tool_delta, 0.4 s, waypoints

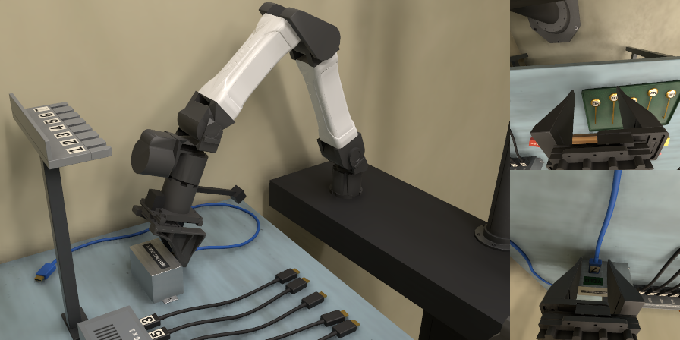R -128 603 882, -33 92 -21, 54 0 -84, 45. L 355 570 480, 1 100 -4, 57 -3 -82, 75. Camera 630, 1 44 90, 100 -1 0

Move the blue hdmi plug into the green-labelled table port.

R501499492500499500528 L500500500
